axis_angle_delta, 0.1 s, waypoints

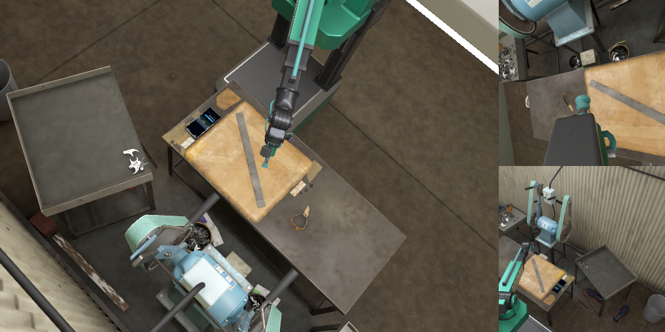R 654 355 270, 55 30 -78, 6 -95 -32, 40. Camera 1281 562 1755, -36 -15 -92, -68 72 15

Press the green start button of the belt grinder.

position: 4.5 4.0 5.7; rotation: 0.17 -0.98 -0.06 7.2
